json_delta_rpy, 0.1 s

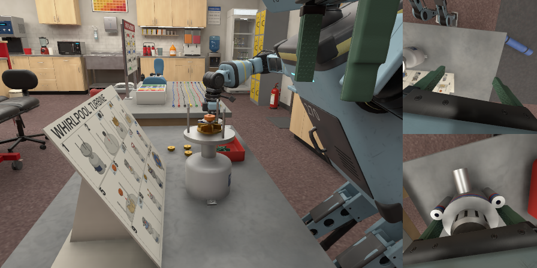R 397 -416 31, 0 1 -100, -15 99 0, 106. L 295 418 348, 0 0 -100, 0 100 0, 110. Base. Camera 408 682 375, 3 -95 -32, -100 -4 1

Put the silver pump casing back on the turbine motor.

{"right": {"grip": 0.73}}
